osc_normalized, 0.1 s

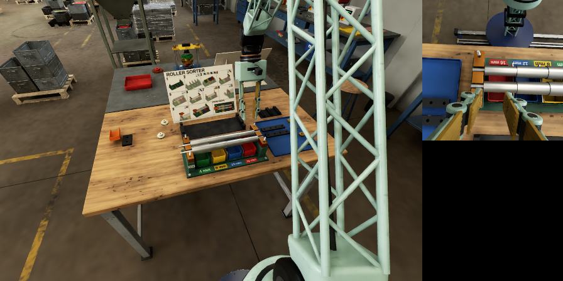R 712 -177 193, -34 2 -94, 10 100 -2, 42. Base. Head -15 45. Camera 59 189 738, 68 -18 -71, -26 -97 0

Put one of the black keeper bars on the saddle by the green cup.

[0.000, -0.074, 0.004, -0.044, -0.035, -0.193, 0.53, 0.000, 0.000, 0.000, 0.000, 0.000]
